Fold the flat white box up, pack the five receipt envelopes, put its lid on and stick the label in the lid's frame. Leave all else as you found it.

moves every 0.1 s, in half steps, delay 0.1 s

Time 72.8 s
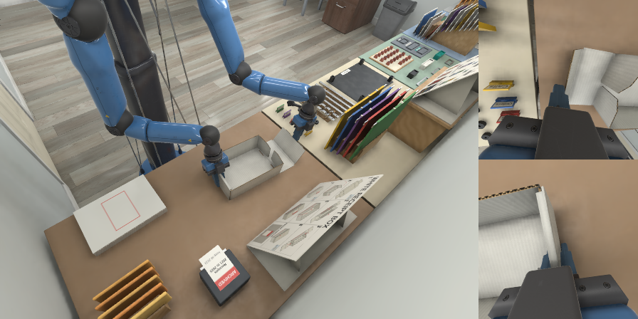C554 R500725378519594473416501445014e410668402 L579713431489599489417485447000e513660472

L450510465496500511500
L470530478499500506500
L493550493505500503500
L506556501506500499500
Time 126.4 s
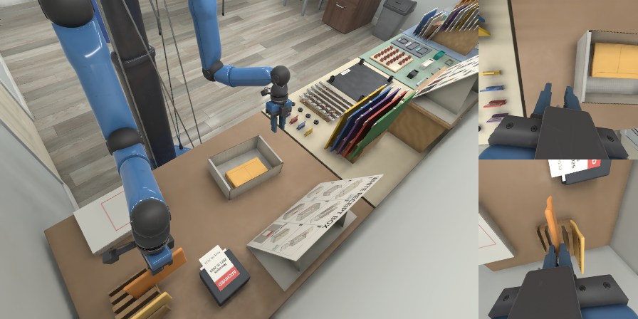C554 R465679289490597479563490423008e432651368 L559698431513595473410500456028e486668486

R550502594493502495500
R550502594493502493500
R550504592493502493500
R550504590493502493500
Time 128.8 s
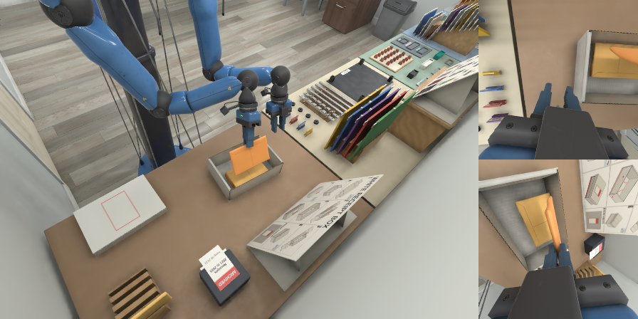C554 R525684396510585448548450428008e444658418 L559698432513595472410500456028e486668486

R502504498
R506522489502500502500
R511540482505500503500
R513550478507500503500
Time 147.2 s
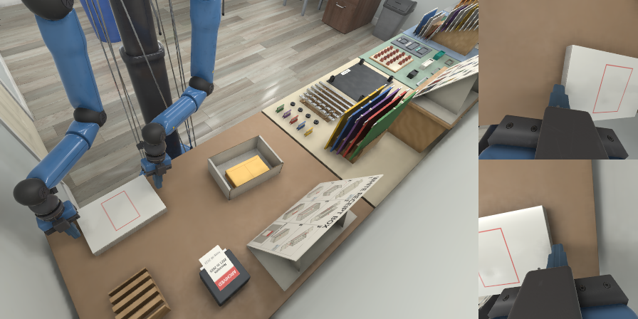C554 R383721317514598484424500435000e384667406 L440720366495595469423477441000e475667458

R510524511 L491524491
R516506514 L486508488
hold
hold
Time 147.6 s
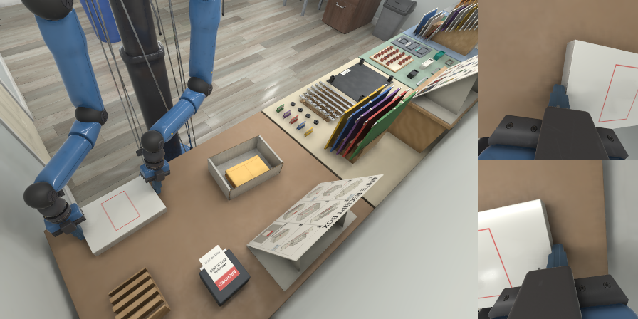C554 R384725319513598483424499436000e384667408 L439725365495595470423477441000e474666456

L493498495
hold
R507498507 L495494495
R516474510 L504472499
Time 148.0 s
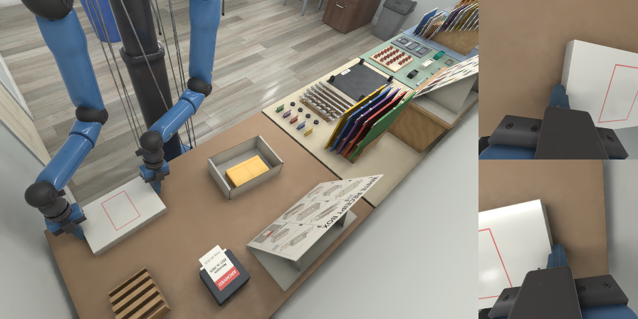C554 R385725319513598483424499435000e384667408 L439725365496595470423478441000e474666456

R526452514 L515448504
R546448525 L534442513
R564454533 L552448523
R572456538 L560452525
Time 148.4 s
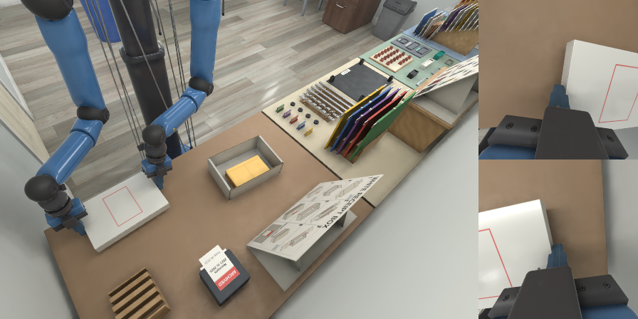C554 R391716322512598483424499436000e386668412 L445716368496595470423478441000e477667461

R574458537 L562454525
R574460535 L562454525
R574460535 L562454525
R575462539 L565458527
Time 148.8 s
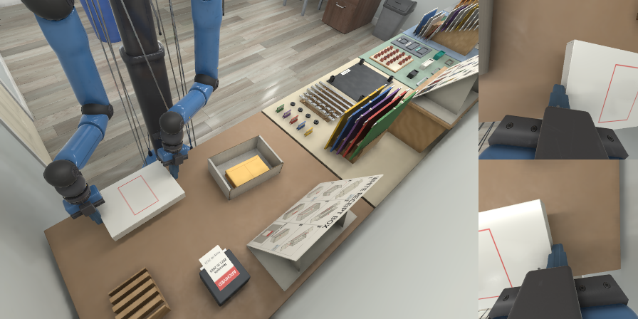C554 R406706328512598483423499436000e387668415 L460706375495595470423477441000e481668469

R577468541502500498500 L569464526498502502500
R579478541502502498500 L571474526498504502500
R581486543 L573484528498504502500
R581492544502502498500 L575490527498504502500
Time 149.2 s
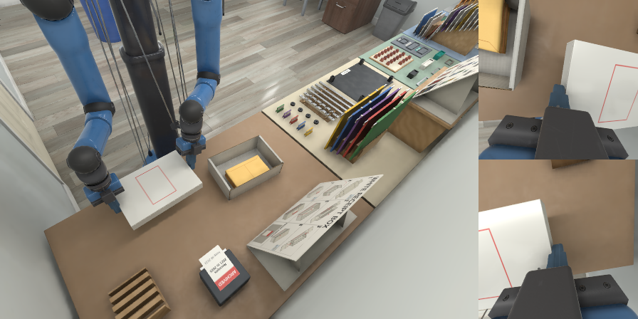C554 R422700336512598483422498437000e388668417 L476700381495595470422477442000e482668476

R580498547502504498500 L577494527498506500500
R580500547501504496500 L577496525498506500500
R579500545501504496500 L577498525498506502500
R581498544502504498500 L575498527498506502500
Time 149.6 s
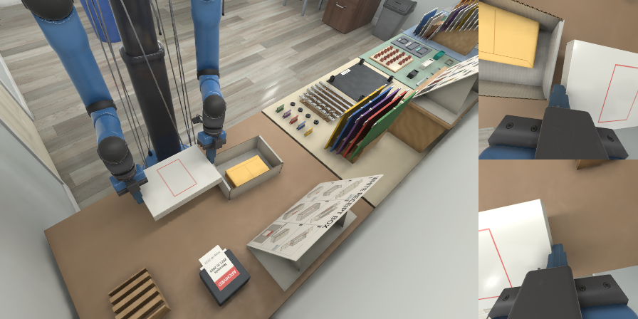C554 R436700344511598482421498439000e389668418 L492700387494595470420478444000e480668479

R583498544 L575496529
R583498544502502498500 L575496527498504500500
R583496544 L575496527498506500500
R583496544504502497500 L575496527
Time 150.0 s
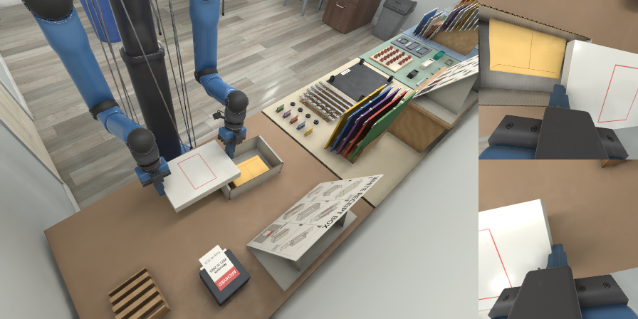C554 R454700353511598482418498442000e394668416 L512699395493595471418478447000e478668478

R581496543504502497500 L575494527498504502500
R579496541502502498500 L571496528498504502500
R570496538502502498500 L560496525498504502500
R546496525 L534498513
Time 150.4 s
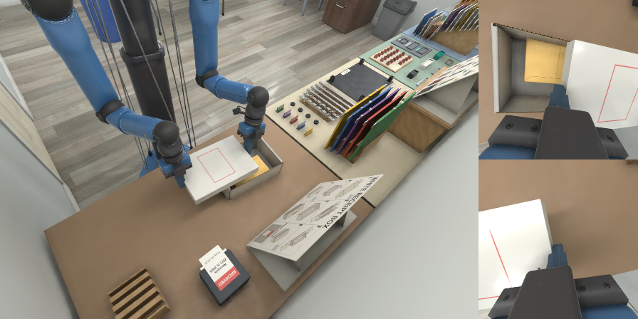C554 R470699361510598482417498444000e401666413 L529699401492595470417477449000e481668473

L507498503498502500500
hold
hold
hold
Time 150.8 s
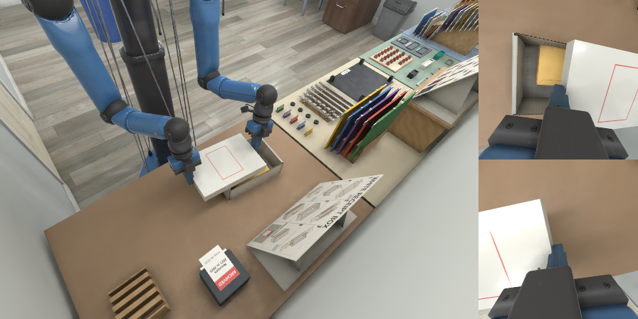C554 R473699363511598482417499444000e402666413 L532698403492595471417478449000e482668472

hold
R530500522499500496500 L518498511496502501500
R552502539499500492500 L541496528495502497500
R566504547497500490500 L552494539493502495500
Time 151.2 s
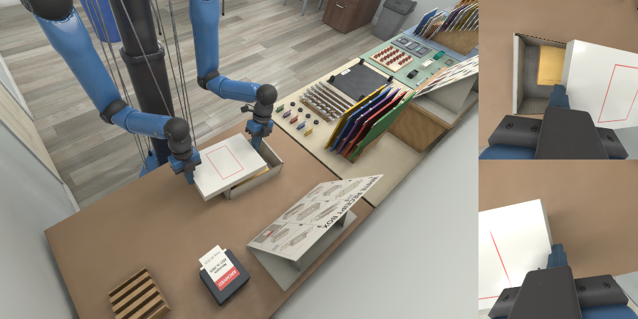C554 R475699364511598482417499445000e403666413 L534698404493595470417478449000e482668472

R568504549497500490500 L555496540493502495500
R566504549497500490500 L552498539495502495500
R559506544499500490500 L545500534495502495500
R541516528 L525512520497502496500
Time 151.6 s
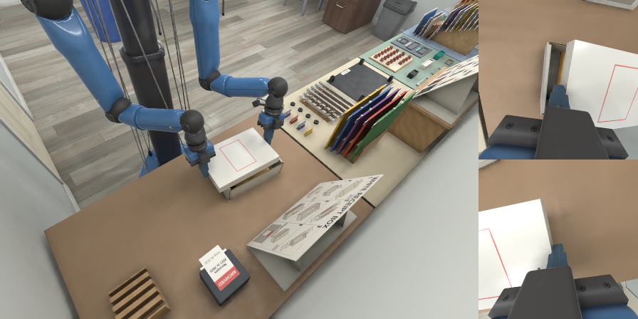C554 R489701375517596478416502445000e408665415 L548698414499594467415481451000e484668471

R522524513 L507524507
R517516506 L504518497
R520504501 L507506493
R526496498 L511500492
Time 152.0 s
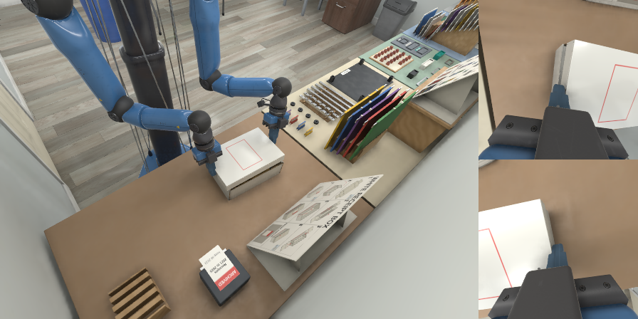C554 R493705377519596478416504445000e409665415 L553701416500594467415483451000e485668471

R526496500 L509502495
R518500501502498502500 L503512495499502508500
R509504503505500507500 L497520494502502512500
R507504503505500509500 L493524495504502514500
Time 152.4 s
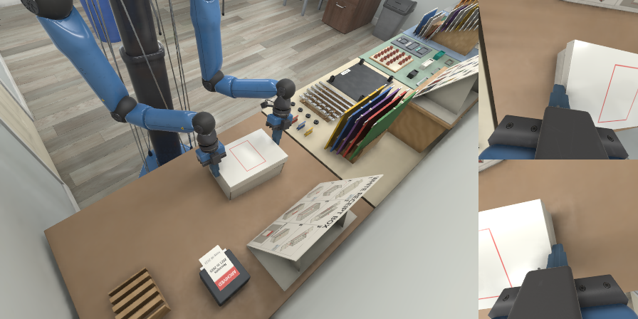C554 R496706376517596479416503445000e413663414 L555703415498594467415481451000e488668469

R507506503505500509500 L491524495504502514500
R507508503505500505500 L491522497501502510500
R505512505 L490518498
R503514506 L490516498
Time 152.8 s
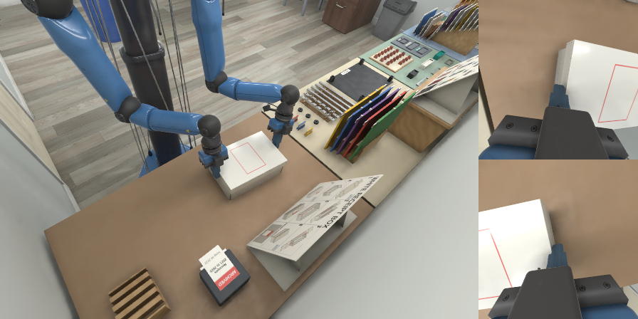C554 R496708376510598482416499446000e416663413 L556708415492595470416477451000e490668468

R503512506 L488514498
R503512504 L490514498
R505512503 L490514498
R505506503 L490510498
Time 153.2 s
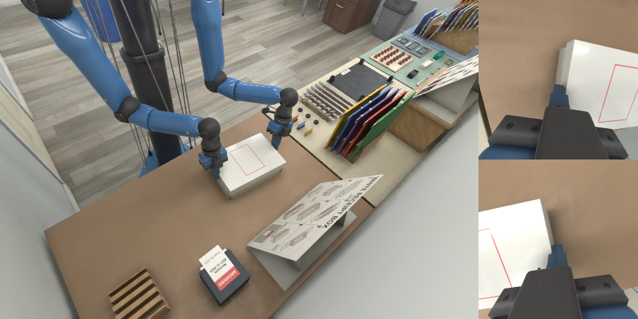C554 R496711376510598482416499446000e415663413 L555711415492595470416478451000e490668468

hold
hold
R498498498 L498504502
R491492493 L507496507
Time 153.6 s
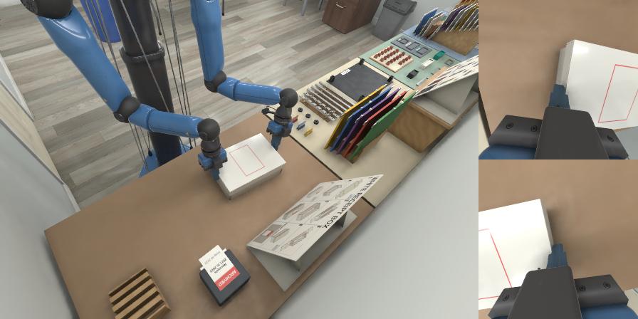C554 R495711376511598482416499446000e414663413 L555711415492595470416477451000e490668468

R487474492 L511474508
R485458494 L514450510500500502500
R472452502 L531450520
R457456512 L551462529
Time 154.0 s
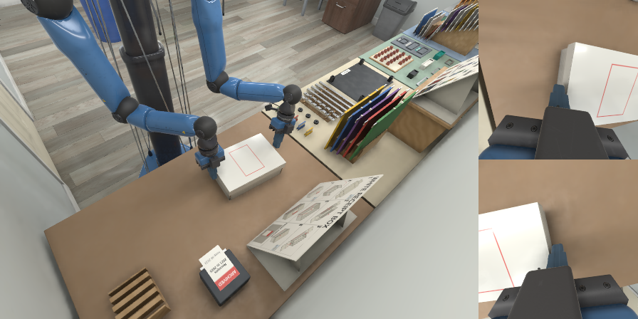C554 R492705375511598483416500445000e412664413 L558704417491595470416476451000e494667467

R449474522 L561478531
R447492524 L559492530
R466500515 L537500519
L511500506
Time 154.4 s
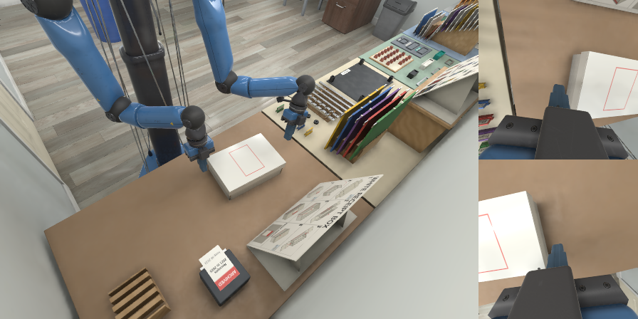C554 R482700379511598483416500445000e403666417 L571700424490595470416476451000e503665465

R498500500
hold
hold
hold
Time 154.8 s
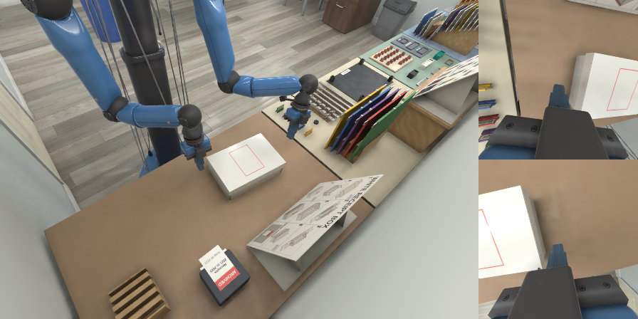C554 R481700379511598483416500445000e403666417 L571700424490595470416476451000e503665465

R500504500 L500504500
R500516500e500518500 L500516500e500518500
R500534500e500536500 L498534500e500536500
R500546500e500544500 L500546500e498544500
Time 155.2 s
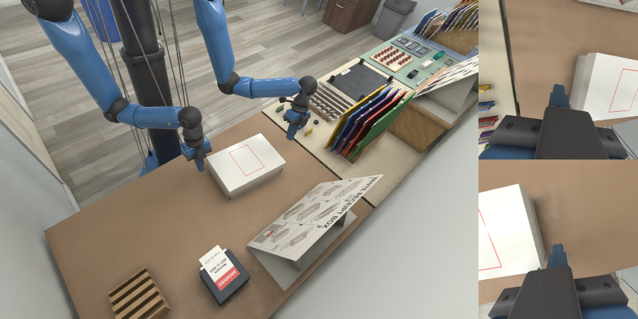C554 R481703379511598483416500446000e403667417 L571703424490595470416476451000e503667465

R500552500e498542500 L502552500e498542500
R500548500e498542500 L500548500e498542500
R500542500e500542500 L498542500e498542500
R500532500e502540500 L500532500e502540500
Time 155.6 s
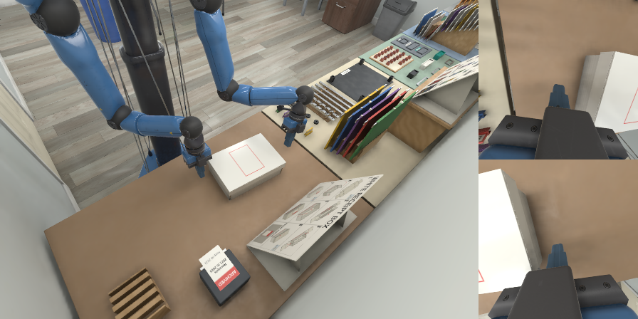C554 R481715379511598483416500446000e403679417 L571715424490595470416476451000e503678465

R500518500e504532499 L500518500e504532499
hold
hold
hold
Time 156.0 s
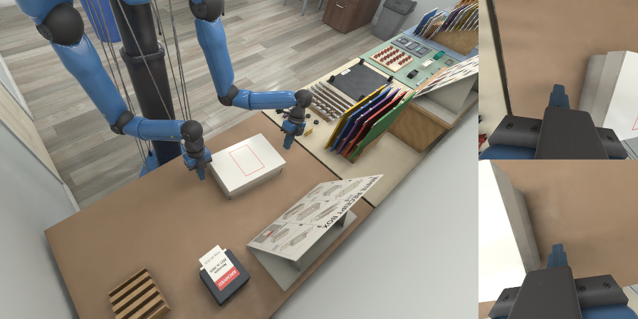C554 R481717379511598483416500445000e404683417 L571717424490595470416476451000e503683465

hold
R494502501 L498496498500502498510
R468500503 L489470483498508486506
R436500505 L476440463496514474508
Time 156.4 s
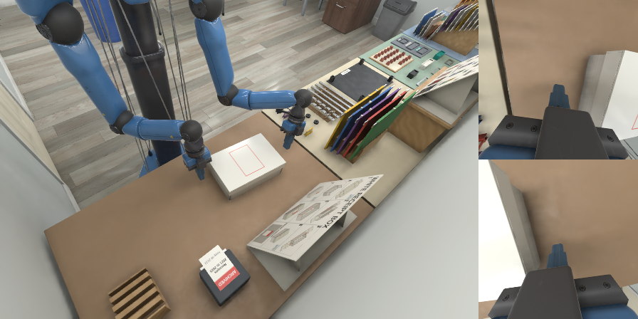C554 R479718379511598483416500445000e401684417 L570715422494595469414479453000e502683465

R404500508 L461416443495520464500
R386500509 L449406431496524460505
R378500510 L442412420498526460500
R380500510 L436424410499526464506
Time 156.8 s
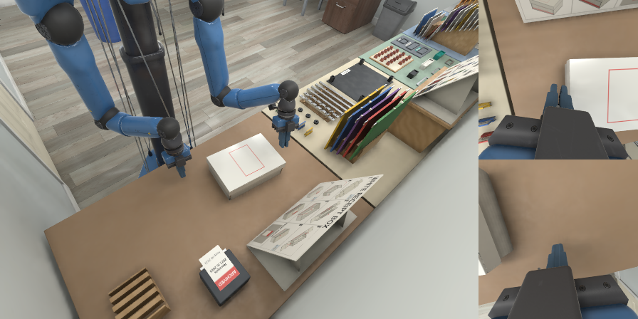C554 R455717381512598483416500445000e381685426 L560696408516593466405505469009e494684464

R380500510 L433436405502528469500
R384500511 L429446401506528471503
R400500509 L426454398506526471500
R422500508 L424462396503526469504
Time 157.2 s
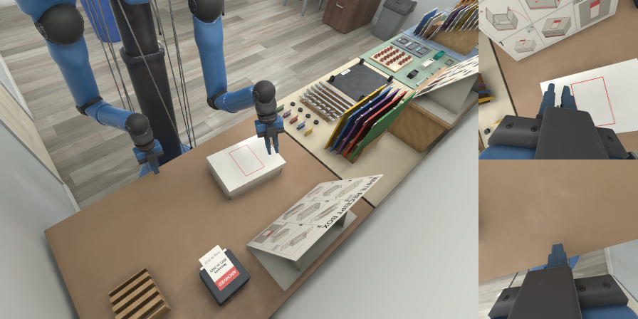C554 R431717384511598483416500445000e363681441 L544683386530589465405528489016e492683457

R458500504 L422472394501528467500
L421478390499528466503
L421486390499528466500
L421492388499528466500
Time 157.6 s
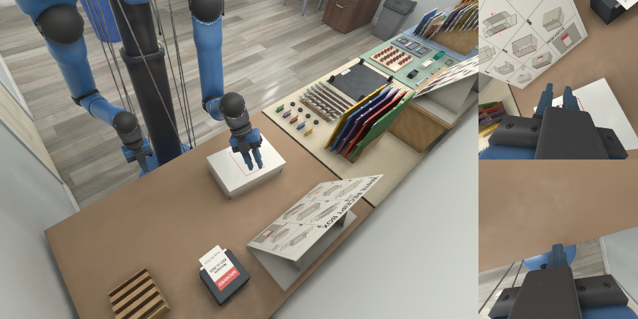C554 R425717384511598483416500445000e360679445 L527678363544579458415552509023e487682448

L421500388499528464500
R498500500 L419508391499528464500
L419516391499528464500
L419526393499528464503
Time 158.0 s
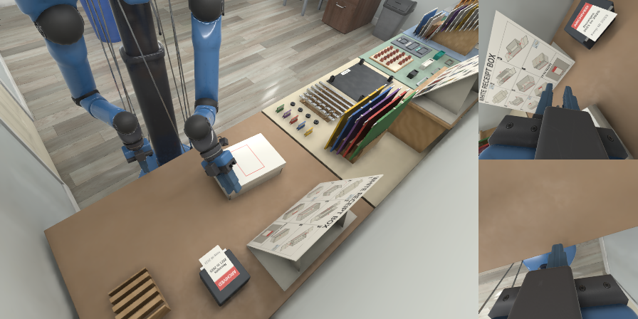C554 R425717384511598483416500445000e360679445 L509679338555565447436573524023e480679439

L424538396499528466500
L429548401499526466500
L439552416500524470500
L452550436498520476500
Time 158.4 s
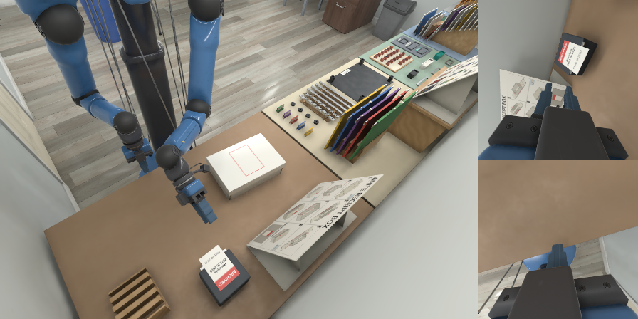C554 R425717384511598483416500446000e360679445 L493689317559550436462586534026e474675431

L475532467500512488500
L495512491
hold
L506502501
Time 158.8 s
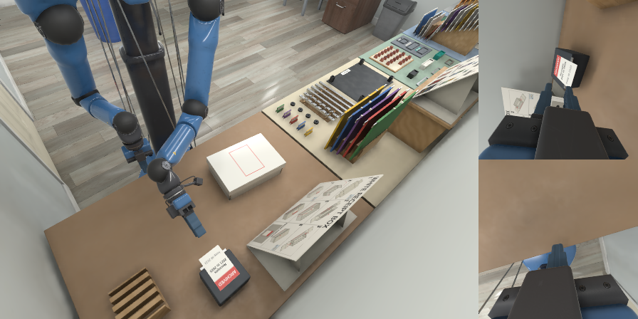C554 R425717384511598483416500445000e360679445 L489692313558547433469588536026e472674430

hold
hold
hold
L504502499
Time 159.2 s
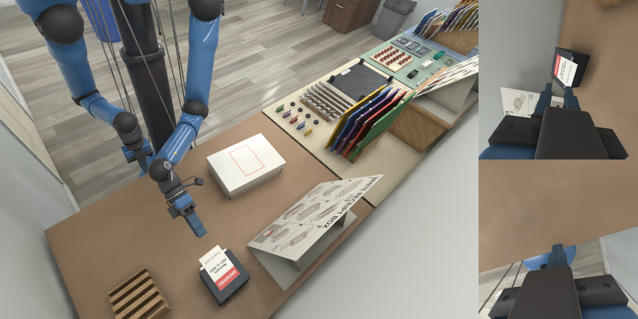C554 R425717384511598483416500446000e360679445 L490693313558547433469588536026e472674430

hold
hold
hold
L503522493489500492500
L508546487479500481500
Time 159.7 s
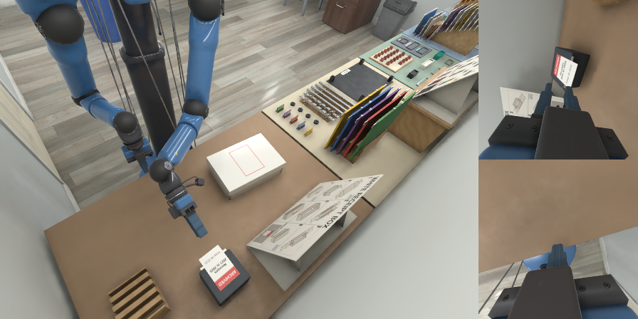C554 R425717384511598483416500445000e360679445 L490693312558546433470589534026e473674430

L510560484474502478500
L509556480475502480500
L513544476484502486500
L520528471491502491500
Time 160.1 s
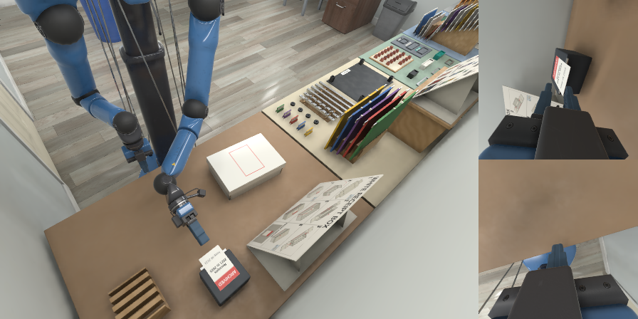C554 R425717384511598483416500446000e360679445 L493705308563524426484597518026e472673427

L526516470
L526510472
L517504481
hold
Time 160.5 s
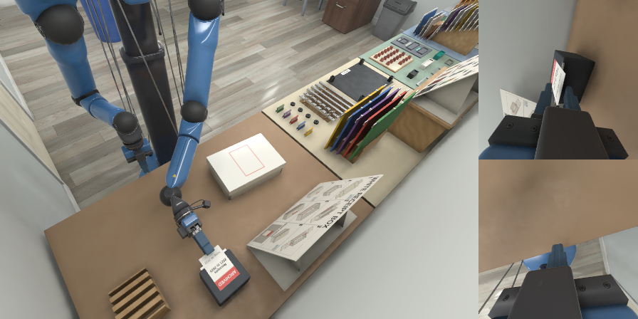C554 R425717384511598483416500445000e360679445 L498709302563520425487598516026e473668419

hold
L500500502500500500474
hold
L500500500
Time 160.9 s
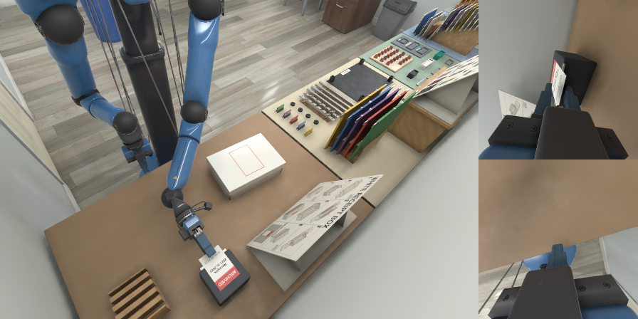C554 R425717384511598483416500445000e360679445 L498709302563521425487598516026e473668419

hold
hold
hold
hold
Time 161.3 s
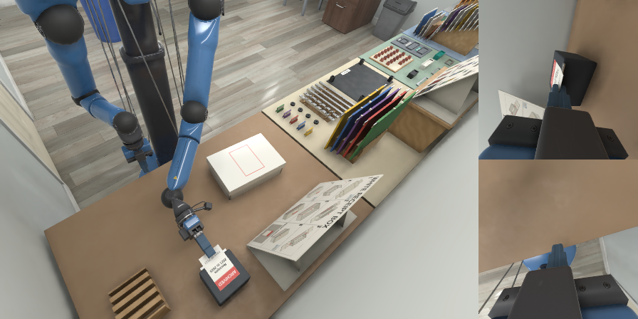C554 R425717384511598483416500445000e360679445 L498708302564520425487598515000e473668419

hold
L500474500
L501448506
L504440528
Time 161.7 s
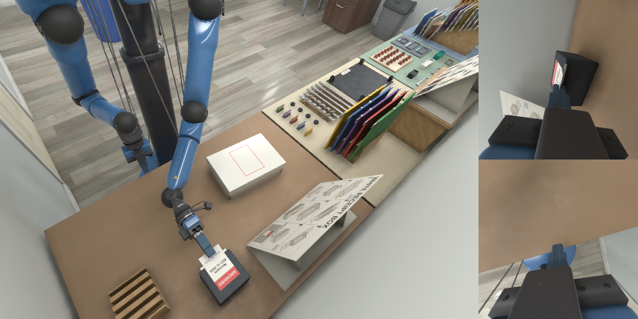C554 R425718384511598483416500445000e360679445 L498705302563520425487598515000e473670422

L510448555500502500500
L518462580500504500500
L522476594
L523484598500502500500
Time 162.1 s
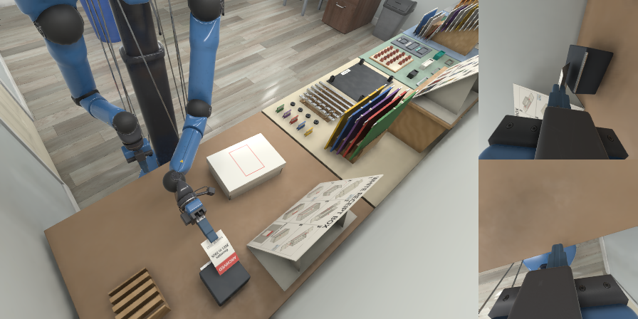C554 R425717384511598483416500445000e360679445 L501695315562521424486598517000e477680441

L522486596498504498500
L523490598498504498500
L523492600
L523492600500502500500
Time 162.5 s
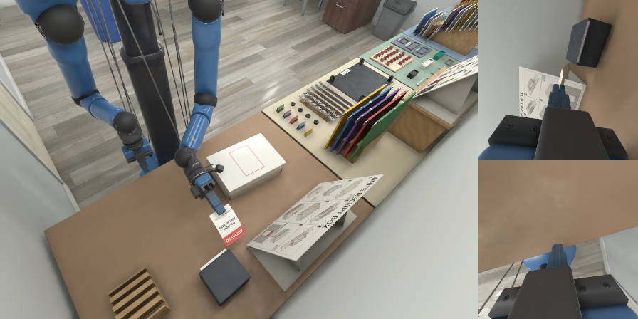C554 R425717384511598483416500445000e360679445 L506692336559521422487598517000e481685464

L523494598500504500500
L523496598
L523496598500502498500
L521496598500504498500
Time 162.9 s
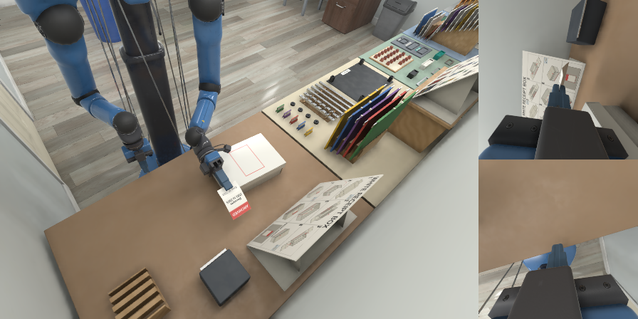C554 R425717384511598483416500445000e360679445 L510691358557521421487598517000e483684487

L523496598498504500500
L523498598
L521498598500502500500
L521498598500504498500
